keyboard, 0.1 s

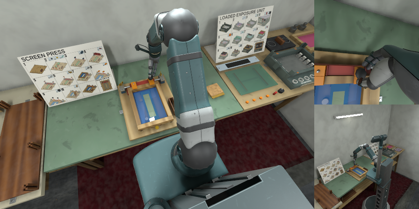R -37 686 608, -19 80 -58, 25 61 75, 35, tips 15 22 124, 24 72 125, 7 72 125. Base. Camera 766, 0 87 50, 100 0 0

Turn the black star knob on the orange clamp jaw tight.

> a2 q12
